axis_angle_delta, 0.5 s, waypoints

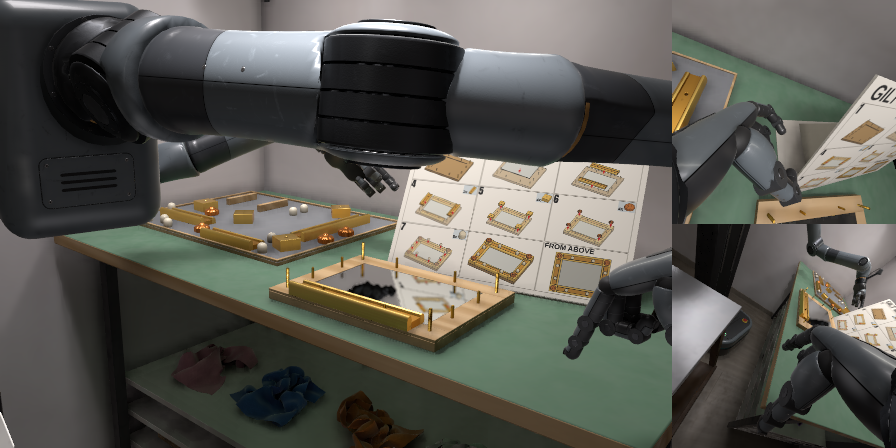R 456 -526 104, -1 1 -100, -10 100 1, 71, tips 17 -13 122, 29 105 124, 6 43 75, -13 40 67. L 680 167 143, 10 -87 -48, -77 -37 51, 34, tips 17 -12 111, 27 -81 113, 6 -44 75, -13 -40 67. Base. Camera -112 -860 393, 53 81 -25, 84 -55 1

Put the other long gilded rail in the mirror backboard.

right position: 0.0 0.0 0.0; gripper: 7.0; thumb: 0.0 0.0 0.0; index: 0.0 0.0 0.0; middle: 0.0 0.0 0.0; ring: 0.0 0.0 0.0
left position: 0.0 0.0 0.0; rotation: 0.68 -0.24 -0.69 0.1; gripper: 7.0; thumb: 0.0 2.4 1.1; index: 0.1 -2.4 1.0; middle: 0.0 0.0 -0.1; ring: 0.0 0.0 0.0
base: 0.0 0.0 0.0
